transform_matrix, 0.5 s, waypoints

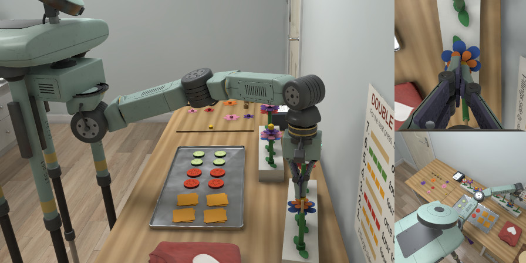R 880 -71 949, 1 0 -100, 100 9 1, 0. Base. Camera 1013 -916 1479, -39 83 -40, 92 40 -7
matrix: -0.087 0.996 0.010 0.880 0.996 0.087 -0.001 -0.071 -0.002 0.010 -1.000 0.949; gripper: 0.000
base: 0.000 0.000 0.000

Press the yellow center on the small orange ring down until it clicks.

matrix: -0.087 0.996 0.001 0.881 0.996 0.087 0.001 -0.070 0.001 0.001 -1.000 0.938
